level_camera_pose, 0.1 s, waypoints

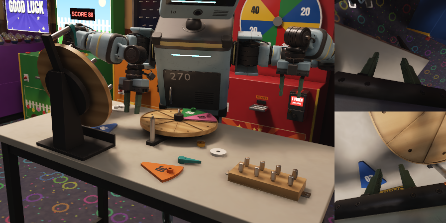R -124 381 1285, -5 98 -17, 82 -5 -57, 40. L 466 298 1276, 0 100 0, 92 0 -40, 52. Base. Camera 1304, 1 29 96, 100 -3 0
R469595571495598483582495443040 L616575569500600500592500460052 B500500500

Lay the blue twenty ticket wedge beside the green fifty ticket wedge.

R441600567492597477594500466040 L616575569500600500592500461052 B500501500
